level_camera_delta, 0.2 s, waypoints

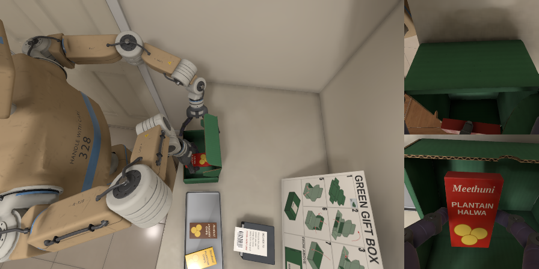R -51 731 214, 34 94 1, -4 1 100, 51, tips 0 -34 146, 0 34 146. L -45 768 351, 2 86 -50, 100 0 5, 126, tips 0 88 137, 0 -85 141. Base. Camera 1670, -4 91 41, 100 4 0

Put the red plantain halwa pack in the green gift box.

R514536518501500500485t500508499i500486497 L500500501500500500500t500497502i500506503 B500500500
